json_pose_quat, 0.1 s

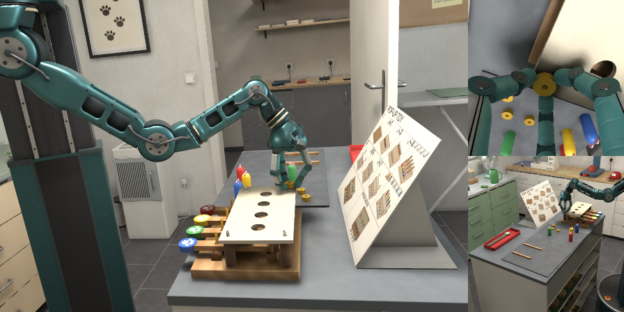R 162 564 111, 0 0 -100, -56 -83 0, 24, tips 0 -21 153, 17 10 153, -18 10 153. Base. Camera 1018 177 466, -92 27 -28, 30 95 -10
{"arm": {"position": [0.162, 0.564, 0.111], "rotation": [0.000, 0.956, -0.294, 0.000], "gripper": 0.024, "thumb": [0.000, -0.021, 0.153], "index": [0.017, 0.010, 0.153], "middle": [-0.018, 0.010, 0.153]}, "base": [0.000, 0.000, 0.000]}

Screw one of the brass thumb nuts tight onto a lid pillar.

{"arm": {"position": [0.163, 0.564, 0.111], "rotation": [0.000, 0.964, -0.264, 0.000], "gripper": 0.008, "thumb": [0.000, -0.018, 0.151], "index": [0.013, 0.008, 0.151], "middle": [-0.013, 0.008, 0.151]}}
